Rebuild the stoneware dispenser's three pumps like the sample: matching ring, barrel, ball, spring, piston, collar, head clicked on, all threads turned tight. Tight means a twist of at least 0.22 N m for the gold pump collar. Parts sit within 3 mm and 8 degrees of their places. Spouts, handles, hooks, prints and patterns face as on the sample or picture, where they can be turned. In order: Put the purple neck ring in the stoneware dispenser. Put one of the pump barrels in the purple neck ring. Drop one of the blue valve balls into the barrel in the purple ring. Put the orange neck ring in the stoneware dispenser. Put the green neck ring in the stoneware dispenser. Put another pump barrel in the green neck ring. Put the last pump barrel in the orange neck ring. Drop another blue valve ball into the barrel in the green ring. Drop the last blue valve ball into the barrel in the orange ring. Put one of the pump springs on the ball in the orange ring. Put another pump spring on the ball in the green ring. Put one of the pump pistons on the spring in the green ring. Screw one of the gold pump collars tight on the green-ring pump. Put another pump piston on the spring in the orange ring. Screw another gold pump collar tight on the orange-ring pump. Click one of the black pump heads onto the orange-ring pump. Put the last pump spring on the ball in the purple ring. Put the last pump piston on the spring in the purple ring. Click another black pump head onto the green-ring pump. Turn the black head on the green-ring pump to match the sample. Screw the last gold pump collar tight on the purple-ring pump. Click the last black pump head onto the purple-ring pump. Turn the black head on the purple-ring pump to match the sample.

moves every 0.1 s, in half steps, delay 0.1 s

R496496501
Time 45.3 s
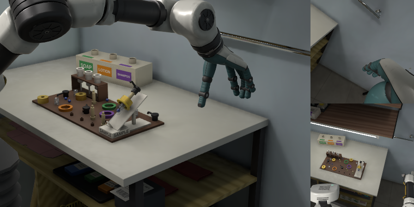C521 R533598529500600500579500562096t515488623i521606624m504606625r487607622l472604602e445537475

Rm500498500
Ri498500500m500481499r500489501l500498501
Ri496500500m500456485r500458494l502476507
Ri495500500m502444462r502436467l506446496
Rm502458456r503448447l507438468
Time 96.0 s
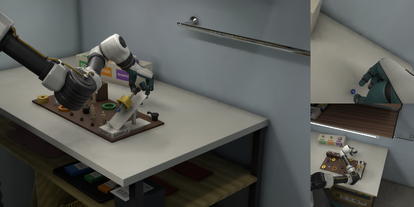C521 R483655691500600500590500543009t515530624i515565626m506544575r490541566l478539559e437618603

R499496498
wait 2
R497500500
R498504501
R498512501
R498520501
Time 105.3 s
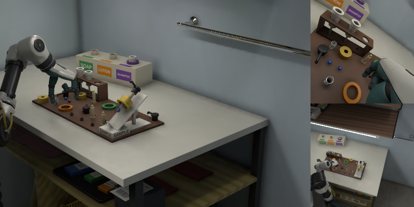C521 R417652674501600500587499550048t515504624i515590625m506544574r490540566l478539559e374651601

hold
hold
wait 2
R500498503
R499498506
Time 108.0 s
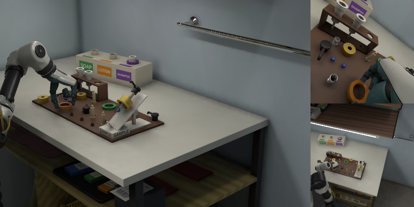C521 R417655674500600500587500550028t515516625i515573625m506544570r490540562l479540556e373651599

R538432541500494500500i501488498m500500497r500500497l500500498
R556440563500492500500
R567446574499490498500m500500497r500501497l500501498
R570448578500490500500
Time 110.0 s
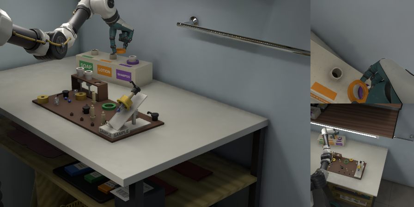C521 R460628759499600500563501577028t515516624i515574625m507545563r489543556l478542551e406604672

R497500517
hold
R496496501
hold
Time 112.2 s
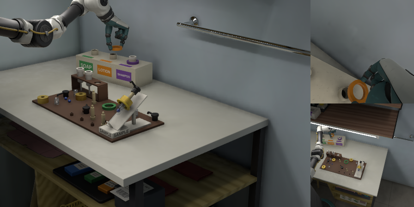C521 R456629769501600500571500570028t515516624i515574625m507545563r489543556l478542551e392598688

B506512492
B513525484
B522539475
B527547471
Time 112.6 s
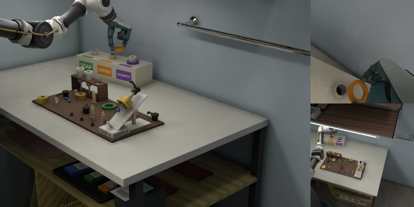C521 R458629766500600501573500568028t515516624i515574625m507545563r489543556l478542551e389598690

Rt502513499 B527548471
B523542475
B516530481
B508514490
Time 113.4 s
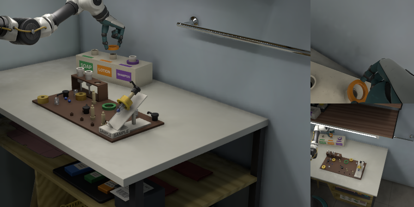C521 R453629771500600500579500561028t516516625i515574625m507545563r489543556l478542551e378598701

hold
hold
hold
hold
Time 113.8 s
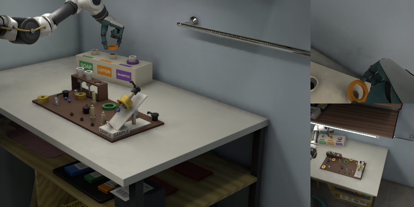C521 R451629772500600500579500561028t516516625i515574625m507545563r489543556l478542551e377598701

hold
hold
R496500495
R497504492
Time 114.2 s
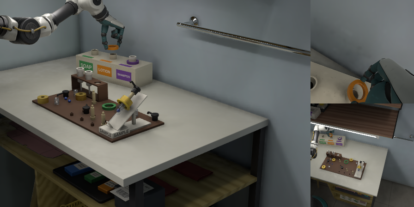C521 R452629772500600500579500561028t516516625i515574625m507545563r489543556l478542551e377598701

R499508488
R500508490
hold
hold
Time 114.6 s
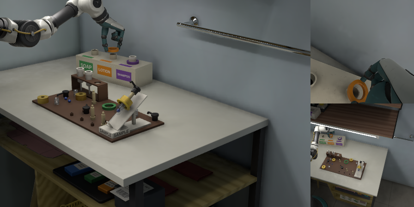C521 R452631770500600500579500561028t516516625i515574625m507545563r489543556l478542551e377600700

R496496498t500513498
hold
hold
R497502500
R497508500
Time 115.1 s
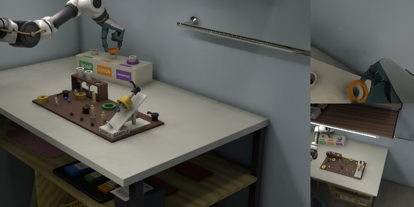C521 R452631770500600500579500561028t515516625i515574625m507545563r489543556l478542551e377600700

R497514500
R497518500499500498500
R497522500
R497520500
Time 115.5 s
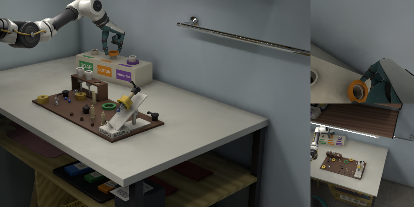C521 R452635771501600500579500561028t515516625i515574625m507545563r489543556l478542551e377601700

R496516498
R496512498
R496506498
hold
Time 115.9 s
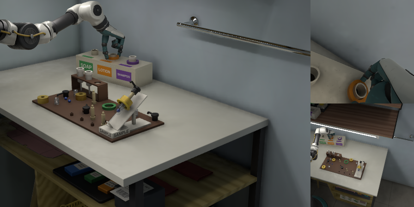C521 R452639771501600500579500561028t515516625i515574625m507545563r489543556l478542551e377602699

hold
Rt501509499i501490499
R496494498t500503500i500497500
Rt500499500i500501500
R496492498t500497500i500503500
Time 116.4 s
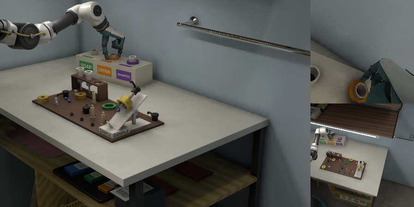C521 R452639771501600500579500561028t515516625i515574626m507545563r489543556l478542551e377602699

R497482500t500495500i500505500
R498470497t500486499i500516499m500499505r500498504l501498503
R498462487t500490500i500513500m500500506r500499503l501497504
R497462472500498500500m500500506r500498507l500499504
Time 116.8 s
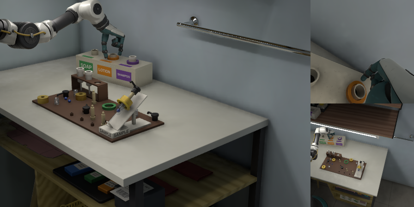C521 R452637771501600500579500561038t515510625i515581626m507545564r490543556l478542551e377601700

R500470446500488500500t500499500m500500506r500499504l501498503
R501480420500478500500m500499505l501498503
R502488402500466500500r500500502l501499503
R501488400501460502500r500500502
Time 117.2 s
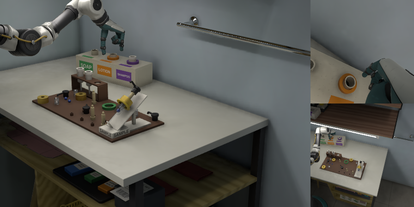C521 R452631762501600500575499566048t515503625i515590626m507544572r490541562l479539556e380609692

R500488403500458503500m500500501r500500502
R499488408500458503500r500500502l500500501
R499490414500458500500l500500501
R501494417500458500500
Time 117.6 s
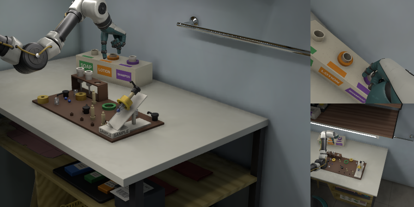C521 R453630745501600500557499582048t515504624i515590626m507544574r490541564l479539558e390615671

R500496423501458502500r500499501
R500498423500458503500
R500500423501458502500
R501500424501458502500
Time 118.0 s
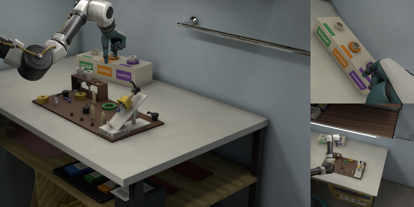C521 R453630729501600500531500595048t515504624i515590626m506544574r490540566l478539559e399611648

R501502424501458502500
R500504426501460502500
R499508424500460500500
R500510423500460500500
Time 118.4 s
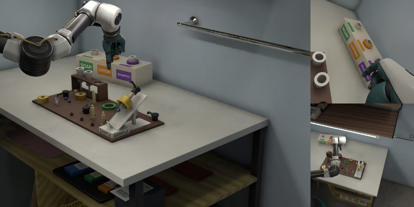C521 R454631713500600501500499600048t515504624i515590626m506544574r490540566l478539559e404600630

R500512423500460503500
R500514423500460503500
R498516420501458502500
R498520417500458500500
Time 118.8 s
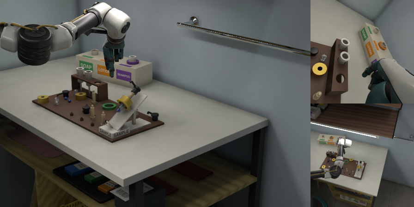C521 R455634698500600500473500596048t515504624i515590626m506544574r490540566l478539559e406589620

R498534417500458500500
R496552424500458500500
R496566444500464500500
R496566468500472500500
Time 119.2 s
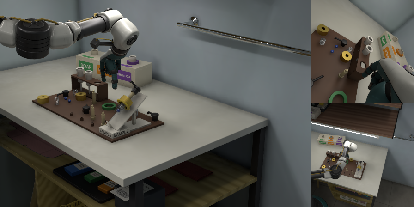C521 R455641682500600501447499585048t515504624i515590626m506544574r490540566l478539559e406585617

R495552486
R494534495498494501500
R495514496
hold
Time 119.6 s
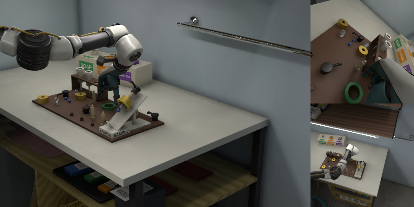C521 R455653678499600501436499577048t515504624i515590626m506544574r490540566l478539559e405594622

hold
R497496500
hold
hold
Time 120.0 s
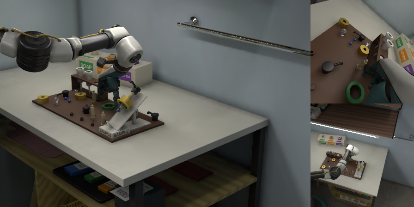C521 R455654678499600501436499577048t515504624i515590626m506544574r490540566l478539559e405595623

R496500501t500504500i500497500
R496506501
R497514502t500504500
R497518502t500504500i500497500
R496516501t500504500i500497500
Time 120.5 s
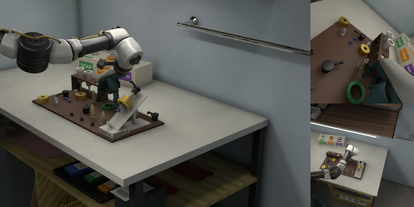C521 R455656678499600501436499577043t515507624i515588626m506544574r490540566l478539559e404597624

R496510498t500504500i500497500
R496502498500500497500t500504500i500497500
Ri500497500
Rt500503500i500496500
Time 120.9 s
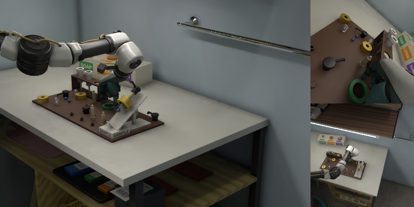C521 R455659678499600501436499577037t515511624i515584626m506544574r490540566l478539559e404599625

Rt500503500i500496500
Rt500503500i500496500
Rt500503500i500495500
Rt500504500i500495500
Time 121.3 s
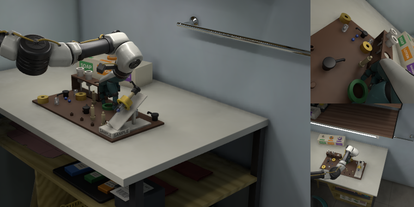C521 R455659678500600501436499577031t515515624i515580626m506544574r490540566l478539559e404599625

R496494498t500504500i500494500
R496486498t500503499i500496499
R496472501t501507499i501493499m500500498r500501498l501501499
R496448505500502500500t501512498i501489498m500500497r500500497l501501497
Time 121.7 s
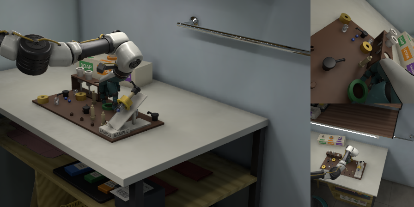C521 R455658678500600501436499577029t515516625i515577626m506544574r490540566l478539559e404598624

R496426515500506500500m500500497
R499416536500514500500t501513498i501488498m500500497r500500497
R500416560500518500500m500500497r500500497l500500498
R500430584500522500500m500500497l500500498
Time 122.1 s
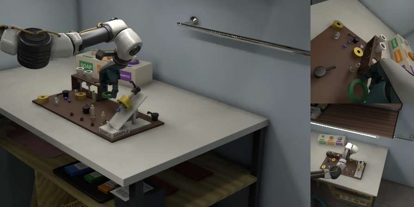C521 R455646681500600500440500580027t515517624i515576625m507544571r490540563l479540556e405592622

R501446599500526500500m500500497r500500497l500501498
R501458606500528500500
R502460608500530500500m500500497r500501497l500501498
R500460607500530500500
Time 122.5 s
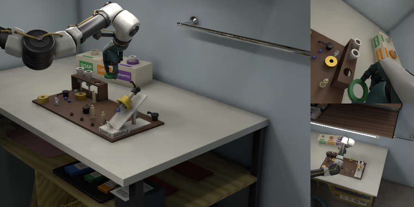C521 R456635700499600500454499589027t515517624i515576625m507544567r490540560l478541554e406598635

R500462607502532499500m500500497r500501498l500501498
R495464608500532497500
R491468606500532497500
R481474606499532498500m500501499r500501499l500500499
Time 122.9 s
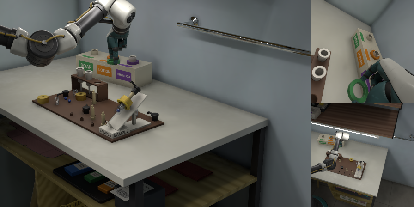C521 R457629719499600501471499596027t515517624i515576625m507544564r490541558l478541552e403601655

R475480608500534500500
R467488607502534499500
R460494604500532497500r500501499
R453500602500530497500
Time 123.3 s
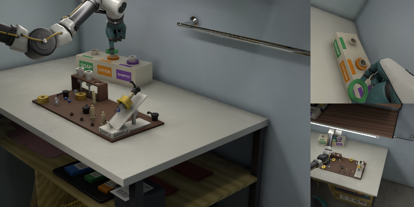C521 R453624743499600501496499600028t515517624i515576625m507545563r490542557l478542551e397602673

R448504601500530497500
R445508600500530500500
R444506599500528500500
R447506596499524498500
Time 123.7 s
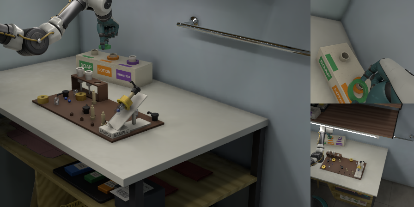C521 R443626763500600501517500599028t515517624i515576625m507545563r490543556l478542551e386604689

R447506594500522497500
R454506579500518497500
R464508562502512499500
R478514534502506499500
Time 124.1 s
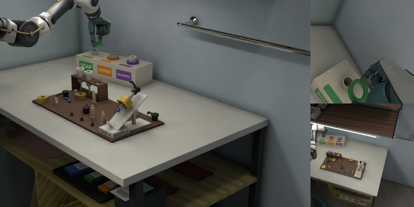C521 R433628782500600500532500595028t515517624i515576625m507545563r490543556l478542551e375600702

R490516513
R496512501
hold
hold
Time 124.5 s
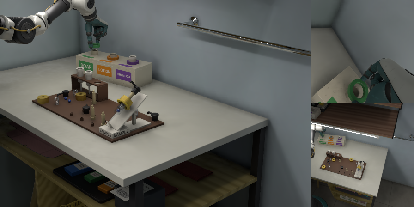C521 R431631787500600501535499594028t515517624i515576625m507545563r490543556l478542551e372598705

hold
R496502498
R498508497
R498516497
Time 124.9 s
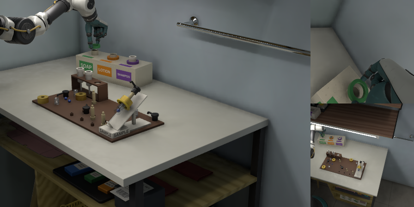C521 R431632787500600501534499594028t515517624i515576625m507545563r490543556l478542551e372599705

R498518497
R496522498
R496520498
R497516500
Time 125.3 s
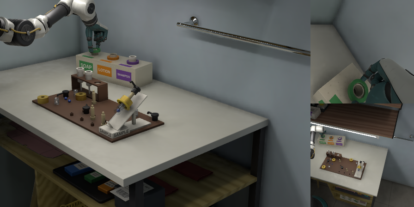C521 R431636787500600501534499594028t515517624i515576625m507545563r490543556l478542551e372600704

R496512498
hold
R496500498
hold
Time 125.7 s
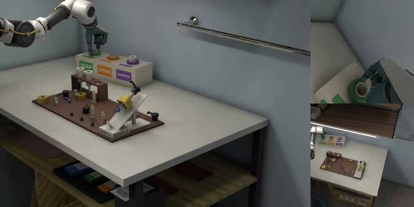C521 R431639787500600501534499594028t515517624i515576625m507545563r490543556l478542551e372601704

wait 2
Rt500506499i500494499
R498494497t500499500i500499500
R498492497t500498500i500502500
R498492497t500496500i500504500
R497484500t500494500i500507500m500499503r500499502l500499501
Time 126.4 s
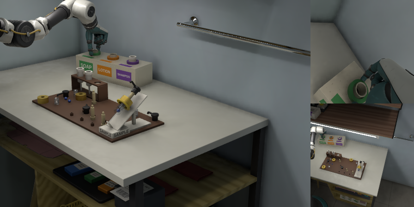C521 R431639787500600501534499594030t515515624i515577625m507545563r490543556l478542551e372601704

R496472498t500495500m500500506r500497503l501497503
R494460489t500497500m500500506r500498506l500499504
R494458475500502500500i500501500m500500506r500499504l501499503
R493462450500504500500m500499505r500500503l500501504
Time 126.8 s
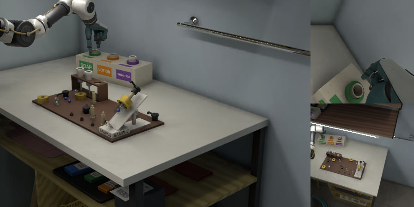C521 R431634786500600501535499594039t515510624i515584625m507544569r490540560l478540554e372601704

R490468426500508500500m500499504r500500502l501499504
R486474403498514501500m500500503r500500502l501499504
R486474391498518501500r500500502
R484478385498520501500r500500502
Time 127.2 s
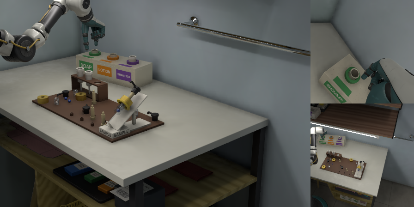C521 R429628770501600501541499591038t515510624i515584626m507544574r490540563l479539559e373612695

R485484382498520501500r500500502
R485494382498522501500
R486500381498522501500
R486508384498522501500
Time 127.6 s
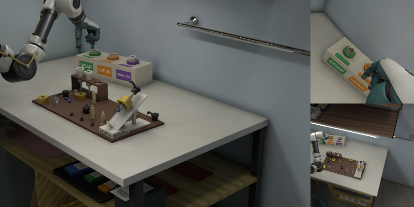C521 R427626750501600501552499585039t515510624i515584626m507544574r490540565l479539559e377625677

R486512386498520501500
R486516401498514501500
R488516420498510501500
R492518452
